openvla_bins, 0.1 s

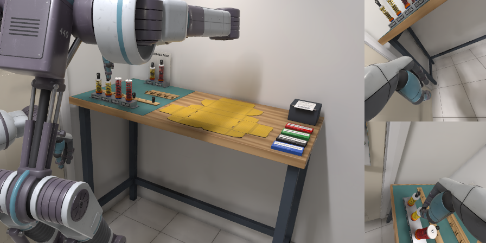R -343 -217 1475, -7 93 36, -32 -36 88, 0, tips 22 46 152, 24 70 154, 9 56 79. L -478 163 1278, -6 93 37, -19 35 -92, 20, tips 22 -38 153, 30 -78 154, 6 -78 154. Base. Camera 1333, 6 -93 -36

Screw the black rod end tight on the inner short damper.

129 128 128 125 168 143 0 128 128 128 128 128 128 128 128 128 128 128 128 128 128 128 43 128 128 128 128 128 128 128 128 128 128 128 128
